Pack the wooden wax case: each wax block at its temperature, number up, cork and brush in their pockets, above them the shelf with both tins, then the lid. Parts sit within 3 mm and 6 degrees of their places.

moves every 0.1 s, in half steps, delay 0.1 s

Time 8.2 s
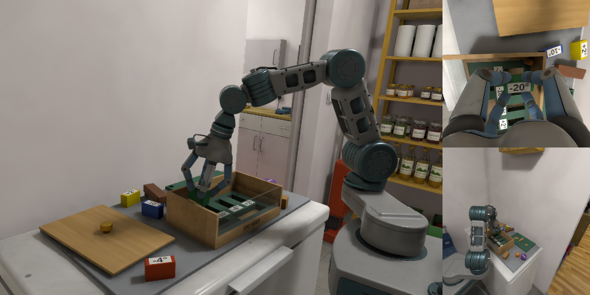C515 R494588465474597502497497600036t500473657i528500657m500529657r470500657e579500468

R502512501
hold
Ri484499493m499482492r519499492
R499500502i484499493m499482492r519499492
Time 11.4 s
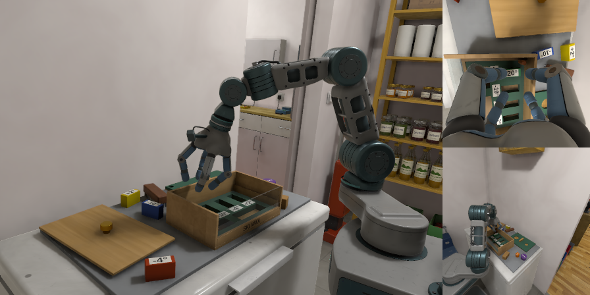C515 R491578466471595505493493599056t500462657i538500657m500538657r463500657e580498468

R400500526511478501500
R395526527509480489500
R399538523506480478500
R413552519504484472500
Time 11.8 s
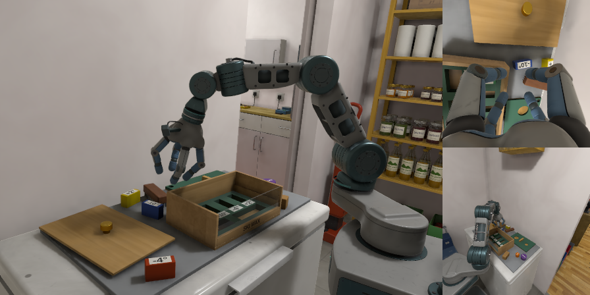C515 R471578472473596506478487597057t500462657i538500657m500538657r462500658e564504468

R433560517503490474500
R459566511502496485500
R481562505
R496538502
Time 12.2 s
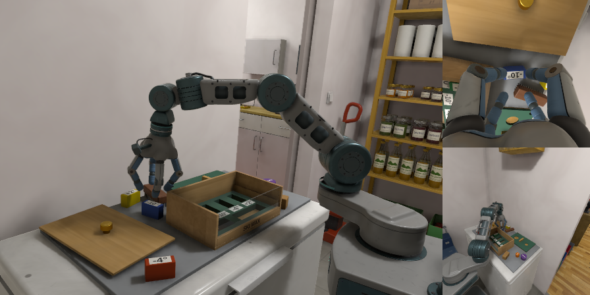C515 R459591475489599506469491595057t500462657i538500657m500538657r462500658e539517466

hold
hold
hold
R500516500
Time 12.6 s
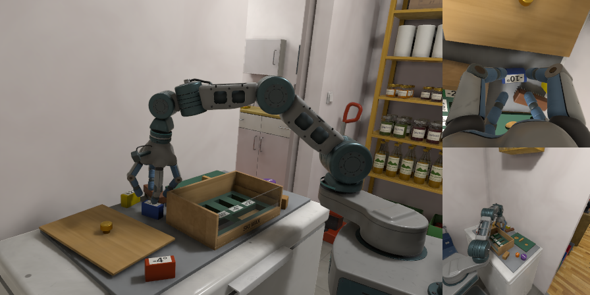C515 R459595475488599507470490595057t500462657i538500657m500538657r462500658e538518466

R500534500
R500540500
R501534498t500505500i496500500m500495500r505500500
R499522497
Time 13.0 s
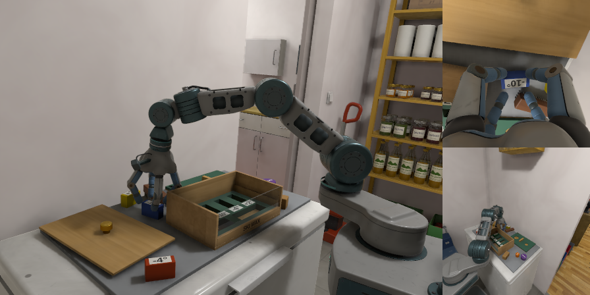C515 R459601475488599507470490595057t500462657i538500657m500538657r462500658e537520467

R500512500t500505500m500495500r505500500e501510503
Rt500505500i496500500m500495500r505500500
Rt500505500i496500500m500495500r505500500
Rt500505500m500495500r505500500
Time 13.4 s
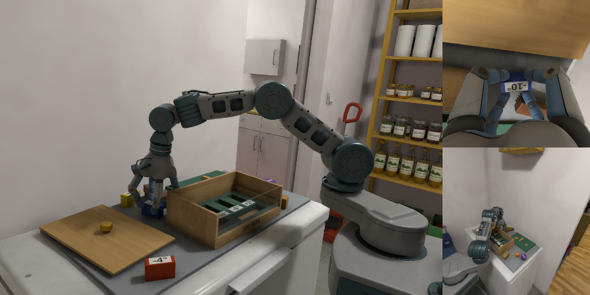C515 R459603475488599507470490595044t500469657i533500657m500532657r468500657e537522467

Rt500501500i496500501m500495500r501500500
R500500500t500499500m500499500
Rt500504499i496500499m500495498r506500498
R500498500t500510496i490500495m500488495r514500495
R500480500t500514495i483500492m500482492r520500492
R500458500499500502500t500513495m500482492r519500492
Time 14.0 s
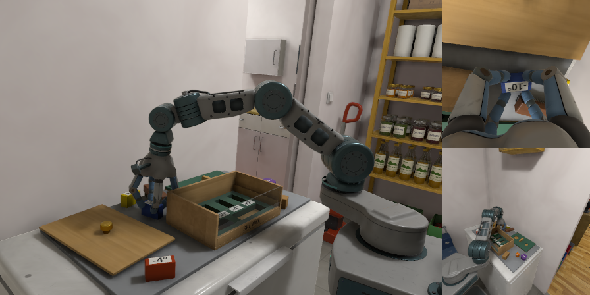C515 R459603475488599507470490595038t500471658i530500657m500529657r471500658e537522467

R503434499501500507500
R507418499502502513500
R522410498501506523500
R540410502501510531500
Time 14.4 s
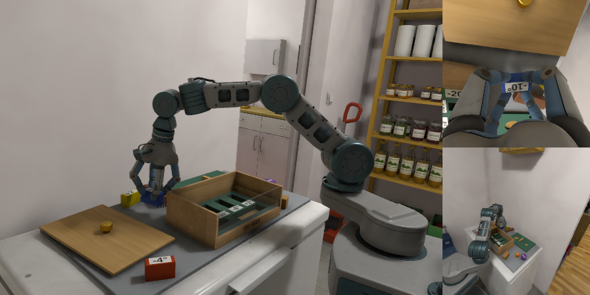C515 R459591474483598507471488595036t500472657i529500657m500528657r472500657e542516467

R567422504500512532500
R587438501497514526500
R601458500496514511500
R607470501495516497500
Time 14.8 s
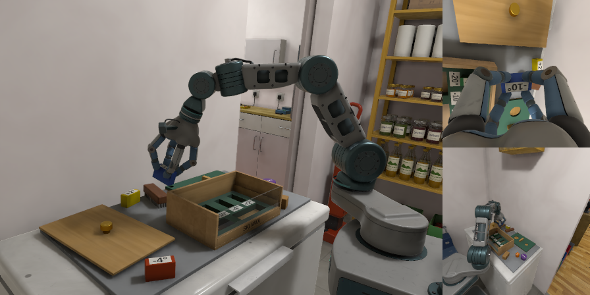C515 R471574475462592509482483597036t500472657i529500657m500527657r472500657e567503469

R607484501496516484500
R602496503494516474500
R585526505497514466500
R564558504497514464500e484512500
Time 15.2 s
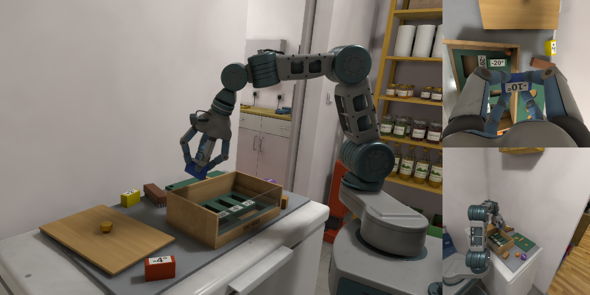C515 R494570475470595510492487599036t500472657i529500657m500527657r472500657e584497469

R535580504497510473500e467520502
R510582506498506483500e461522503
R497570505e466518503
R492556502e476514502
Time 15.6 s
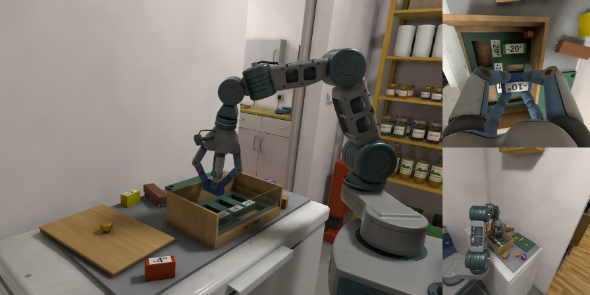C515 R504585476489599510498490599036t500472657i529500657m500527657r472500657e579500469

R497530501e488508500
R500510500e498502499
Re504502498
hold
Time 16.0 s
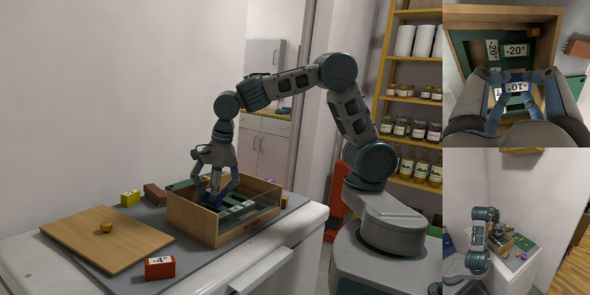C515 R503592477490599510498490599036t500472657i529500657m500527657r472500657e576502470

hold
R496506502
R494512503
R494516503
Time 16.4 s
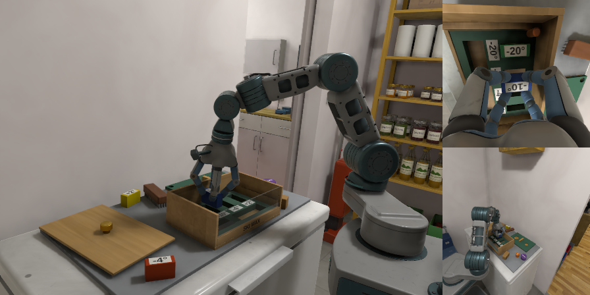C515 R502593477490599510498490599036t500472657i529500657m500527657r472500657e576502470

R497516501
R500518500
R500518500
R500518500
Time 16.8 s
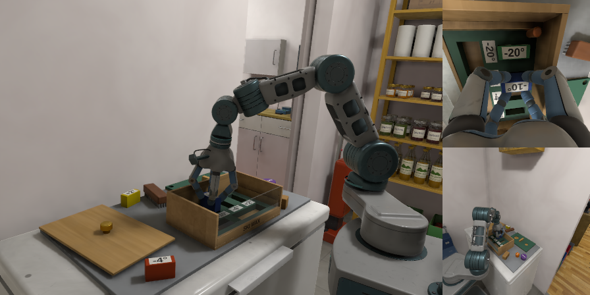C515 R502596477490599510498490599036t500472657i529500657m500527657r472500657e574503470

R500516500
R500516500
R500516500t500509497i488499495m499487495r514499494
R500510500t500503499i496500498m500496498r505500498
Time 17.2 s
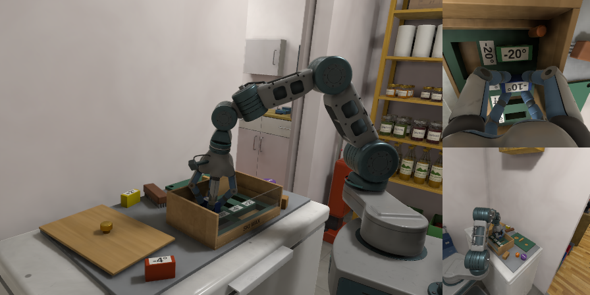C515 R502600477490599510498490599036t500472657i529500657m500527657r472500657e573504470

Rt500499500i501500500m500501500r499500500
Rt500497500i503500500m500503500r497500500
Rt500495500i505500500m500505500r495500500
Rt500494500i506500500m500507500r494500500
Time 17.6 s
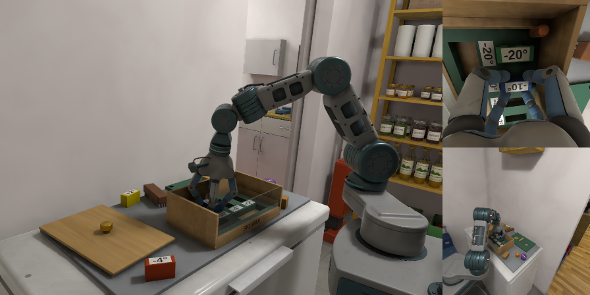C515 R502601477490599510498490599041t500470657i532500657m500530657r469500658e572505470

Rt500494500i506500501r494500500
Rt500498500m500503500r497500500
Ri503500501r499500500
Rr501500500
Ri502500500
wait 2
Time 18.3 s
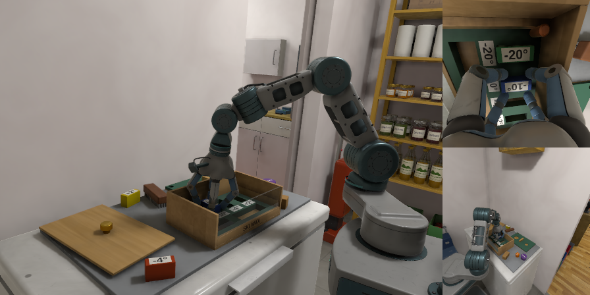C515 R502601477490599510498490599052t500464657i539500658m500536657r464500658e572504470

R503476499
R506446497
R507420495499498502500i497500500
R502408497501498507500t500499500i498500500m500501500r499500500
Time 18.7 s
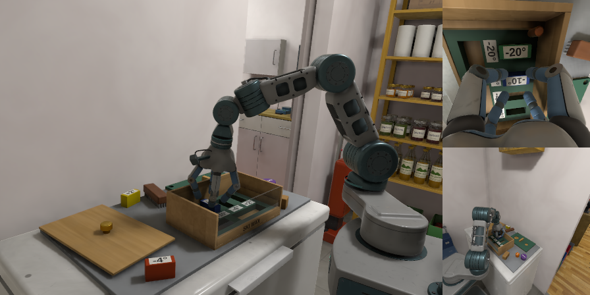C515 R502594477490599510497490599052t500464657i539500658m500536657r465500658e575503470

R479406504502494517500i498500500
R452418512505490528500
R421452522506488533500r499500500
R402486527507486532500
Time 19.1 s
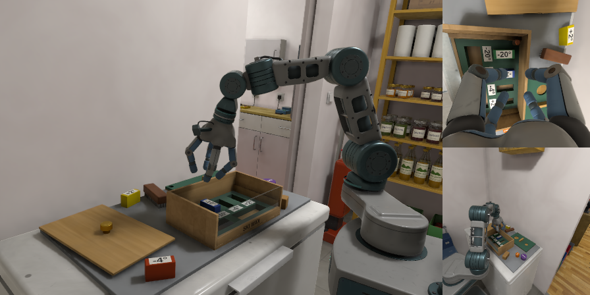C515 R495576478474596511494487599054t500464657i537500658m500537657r464500658e582498470

R391508530508486523500
R389514529506486513500
R386518530506486501500e398548509
R386518530505486491500
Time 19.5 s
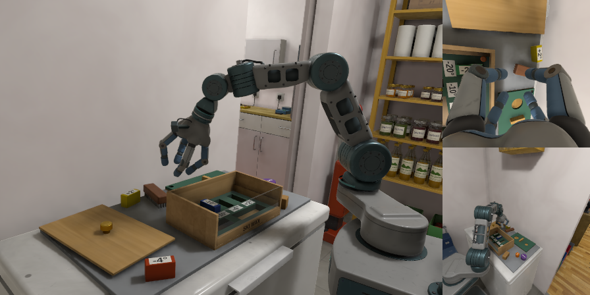C515 R473576484461591512486481597054t500463657i537500658m500537657r463500658e571502471

R388524531504488481500
R390528527502490476500
R401542524500492475500
R415556523500494479500
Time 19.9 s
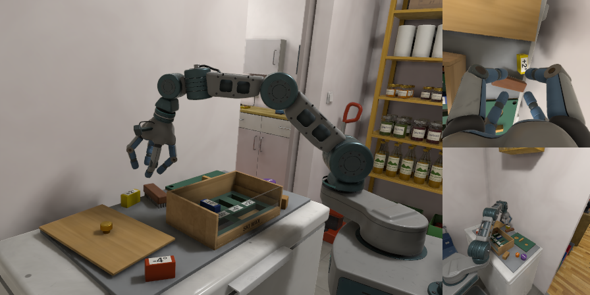C515 R450581490474596510475483595054t500463657i537500658m500537657r463500658e542516472

R441564519500496488500e406586488
R463562513e451564497
R485538510e483534502
R495514504e495508501
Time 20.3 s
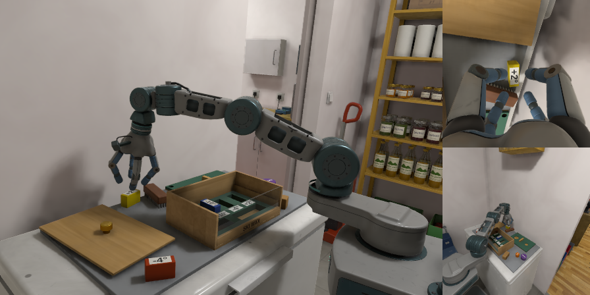C515 R439594494482598509471486595054t500463657i537500658m500537657r463500658e521534470

hold
hold
hold
hold
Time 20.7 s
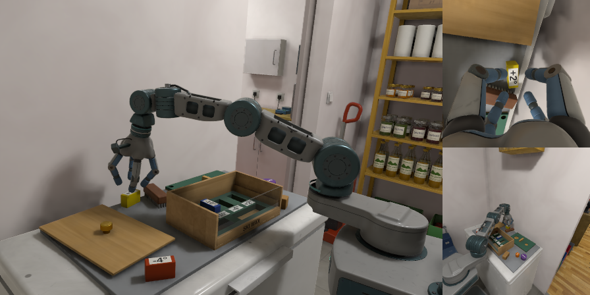C515 R439595494481598509471485595054t500463657i537500658m500537657r463500658e520535470

R500516500
R500534500
R502540501
R502534501t500505500i495500500m500495500r505500500
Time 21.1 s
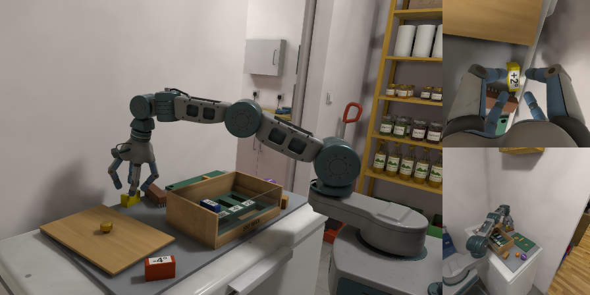C515 R439599494481598509471485595054t500463657i537500658m500537657r463500658e521536470

R500522500500500500500
R500512500t500505500i495500500r505500500
Rt500505500i495500500m500495500r505500500
Rt500505500i495500500m500495500r505500500
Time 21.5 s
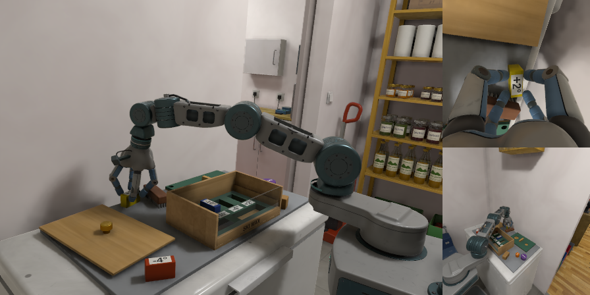C515 R439604494481598509471485595044t500469657i532500658m500532657r468500658e521537471

Rt500499500i499500500m500500501r506500500
Rt500504498i493500497m500494497r507500497
Rt500509496i486500494m500487494r513500494
Rt500513494i480500491m500481491r518500491
R500496500t500511496m500483493
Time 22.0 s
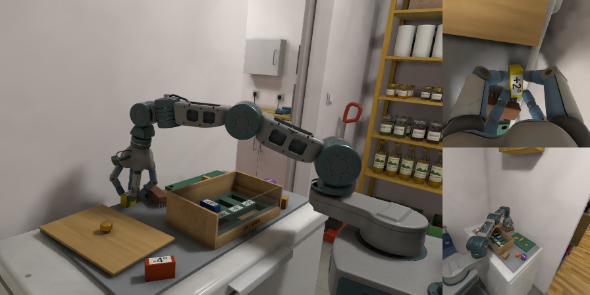C515 R439604494481598509471485595039t500471657i530500657m500529657r471500657e521537471

R505480499i482500493
R514460496500502500500i483500493
R525438493500510504500
R534428489500518509500e552452502
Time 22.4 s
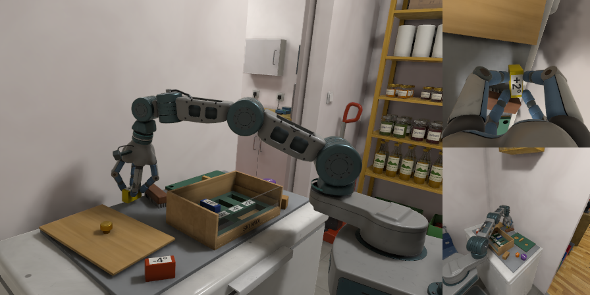C515 R440598493481598510473485595038t500472657i529500657m500529656r471500657e522534471

R543430493497526514500e570446510
R551438495495530518500e583444513
R556450495493532517500
R558462496491532516500
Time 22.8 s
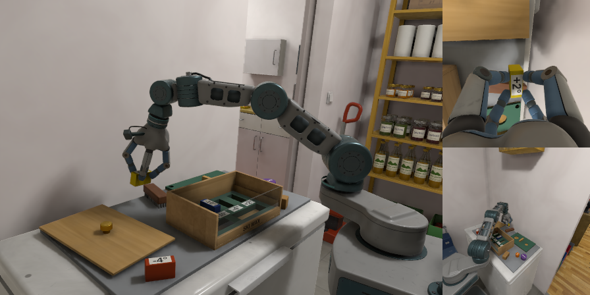C515 R450584492472595512493485599038t500472657i529500657m500529656r471500657e536523472

R558472499491532516500
R560480500489534515500
R560484500488534514500
R559488501488534514500
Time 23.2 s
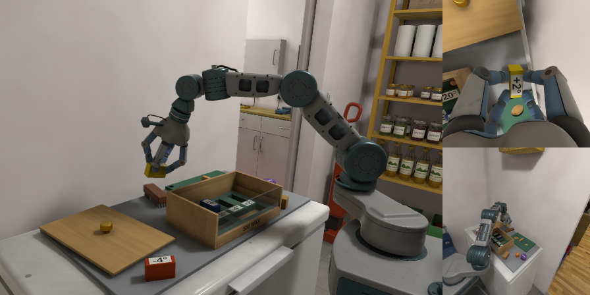C515 R462579492464592514519493598038t500472657i529500657m500529656r471500657e554514474

R558490503487534511500
R556490502486534508500
R555492501487534506500
R556492502487534506500
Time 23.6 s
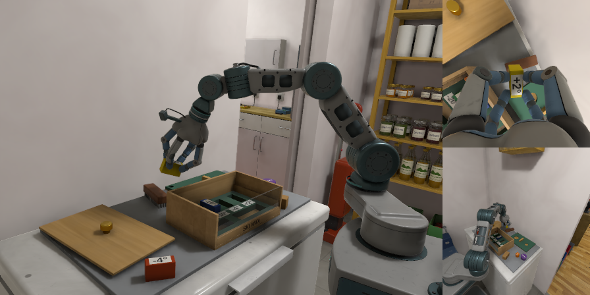C515 R474576492460591515543504590038t500472657i529500657m500529656r471500657e569508474

R558492503486534504500
R556490502486534501500
R555490501485536498500
R554490503486536497500
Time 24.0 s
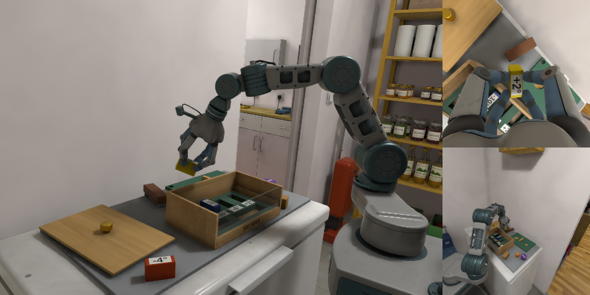C515 R486575492462591516564514575038t500472657i529500657m500529656r471500657e580503473

R555490501488536493500
R555492501489536491500
R555490501490534490500
R555490504491534488500
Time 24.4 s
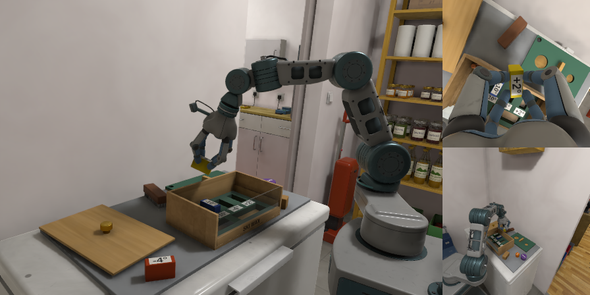C515 R498573493470594516582517554038t500472657i529500657m500529656r471500657e587500473

R555492504493534484500
R556494502494534483500
R556502502495534481500
R557510505498534480500
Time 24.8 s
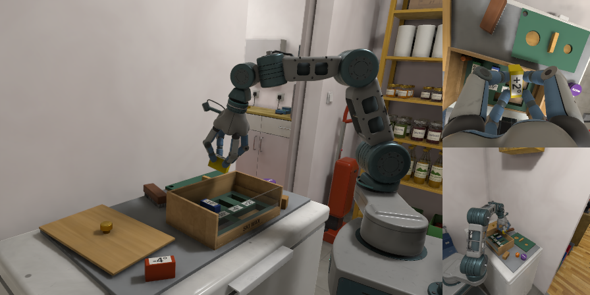C515 R510571493484597517595510531038t500472657i529500657m500529656r471500657e590499472

R555528508498532478500e489512496
R547546511498530478500
R534564513500524484500
R519574515501514489500
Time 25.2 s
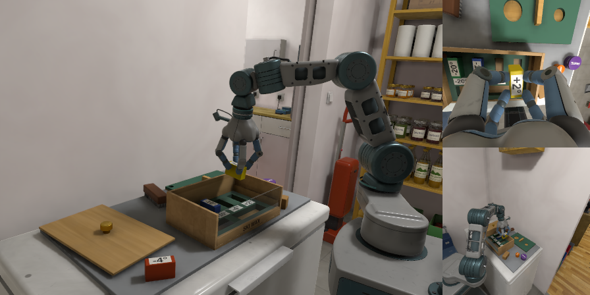C515 R522578495502598517600496508038t500472657i529500657m500529656r471500657e589500472

R509568512500506496500
R502554508
R500530504
hold
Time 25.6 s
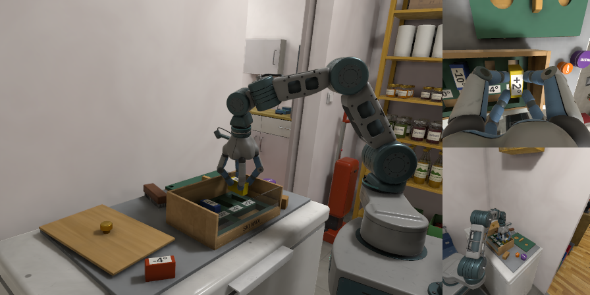C515 R523592498506598517600493504038t500472657i529500657m500529656r471500657e585504473

R500500500500500500500
hold
R499500502
R500504504499500502500
R502510508498500503500
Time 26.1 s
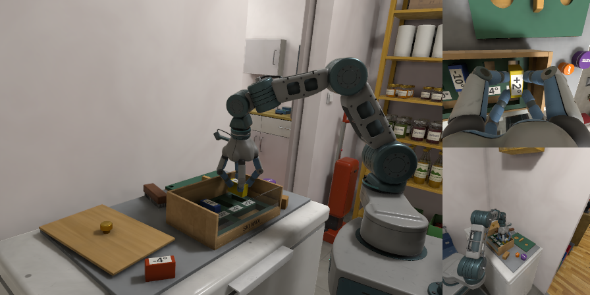C515 R523592498506598517600493504038t500472657i529500657m500529656r471500657e585504473

R502514508495500504500
R501516505
R501516503
R500518500499500502500
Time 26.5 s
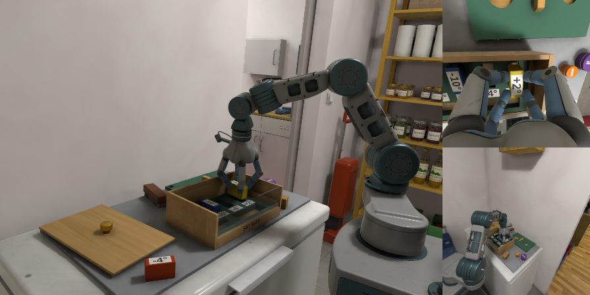C515 R524595499504599515600495504038t500472657i529500657m500529656r471500657e586505474

R500518500
R500516500
R500516500
R500516500t500508497i487499495m501488495r513499494
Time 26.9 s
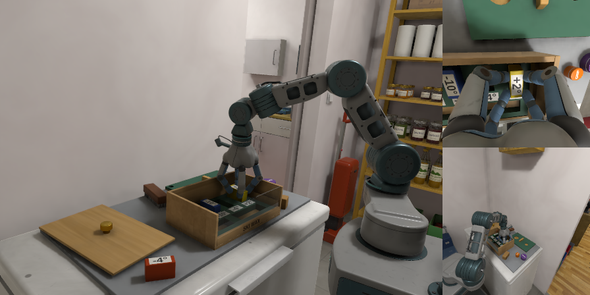C515 R524599499504599515600496504038t500472657i529500657m500529656r471500657e585506475

Rt500503499i496500498m500496498r505500498
Rt500499500i501500500m500501500r499500500
Rt500497500i503500500m500503500r497500500
Rt500495500i504500500m500505500r496500500
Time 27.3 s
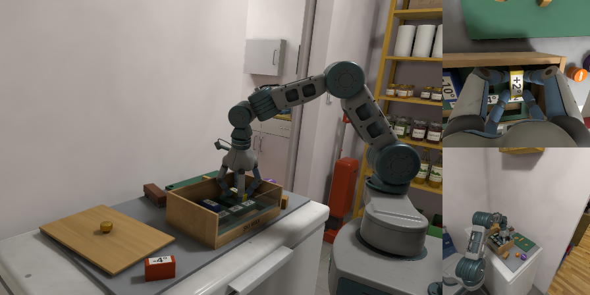C515 R523601499504599515600496504040t500471657i531500657m500530656r470500657e584506475

Rm500504500
Rr497500500
Rm500503500
Rr499500500
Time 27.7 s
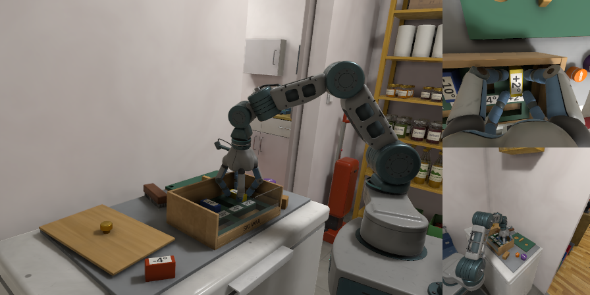C515 R523601499504599515600496504048t500466657i534500657m500533656r466500657e584506475

hold
Rm500502500
hold
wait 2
R500476496
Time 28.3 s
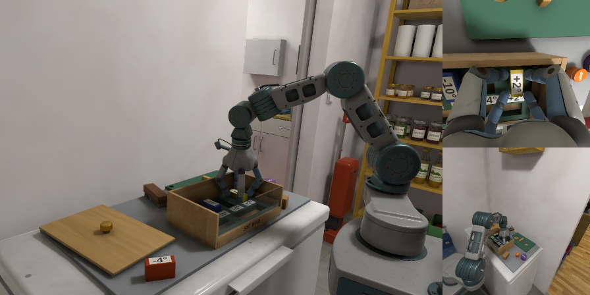C515 R523601499504599515600496504050t500466657i534500657m500535656r466500657e585506475

R499450493
R500428488501498503500t500499500m500499500r499500500
R498416483501496503500t500496500i503500500m500502500r497500500
R494412467500488512500i504500500m500502501r496500500
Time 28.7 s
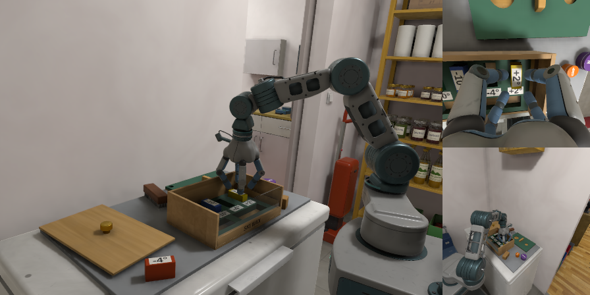C515 R523592498503599515600497504051t500466657i534500657m500536656r465500657e588503474

R483418449500482521500r497500500
R475440431500478525500t500499501
R465466420500474525500
R461490415500472525500
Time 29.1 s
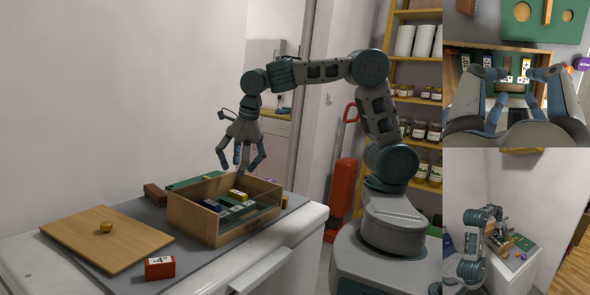C515 R520575488488598515598510516057t500462657i538500657m500538657r462500657e597498470

R459502414499470522500e516502479
R457508413500468521500
R455510410500466516500
R451512408500466512500
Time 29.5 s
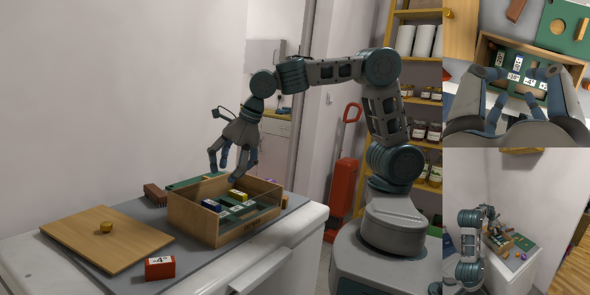C515 R511574470469595510590525537057t500462658i538500657m500538657r462500657e601497466

R451512405502464508500
R451510405502464504500
R451510405504464498500
R448510406504466493500
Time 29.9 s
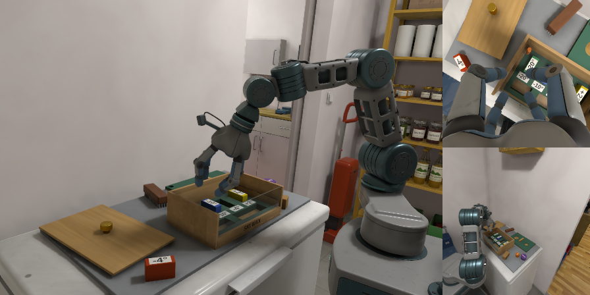C515 R500576449462593503576529559057t500462658i538500657m500538657r462500657e593499463

R448508406503466490500
R448508406502468488500
R448510406502470488500e413540459
R449516404502472488500e411542454
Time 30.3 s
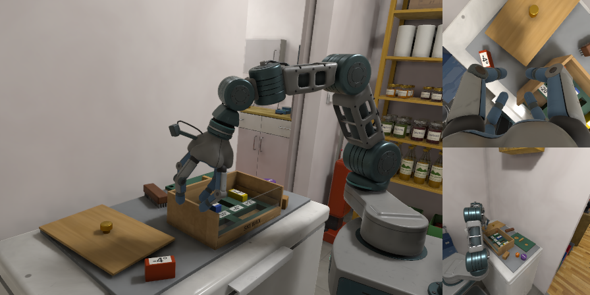C515 R490578429469595497561522576057t500462658i538500657m500538657r462500657e576503457

R453522409502476488500
R458538421502482492500
R467554437503486495500
R481560461501492498500
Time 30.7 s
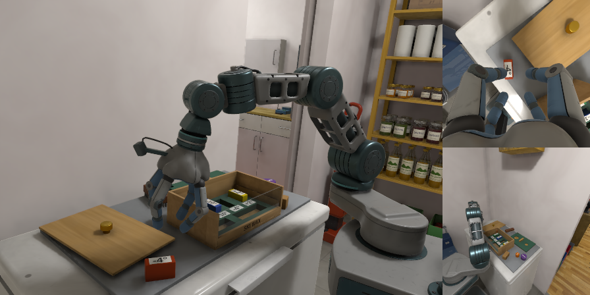C515 R480584410479598494548515586057t500462658i538500657m500538657r462500657e557512446

R491558483
R498536499
hold
R500500500
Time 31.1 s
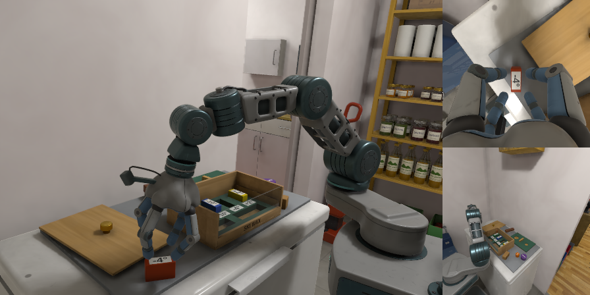C515 R477595405480598494545514588057t500462658i538500657m500538657r462500657e552517443

hold
R500504500
R502518501
R502532501
